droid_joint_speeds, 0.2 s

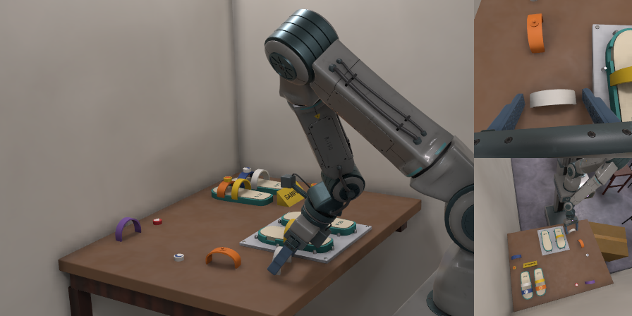R joints -19 45 -49 136 120 52 44, 499 -119 21, 57 10 -82, 17 -99 0, 86. Torso joints 486. Base. Camera -275 1163 665, 54 -79 -27, -83 -55 -5

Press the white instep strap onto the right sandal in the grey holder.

[0.01, 0.03, 0.02, -0.02, 0.03, 0.01, 0.00, 0.22, 0.000, 0.000, 0.000, 0.00]
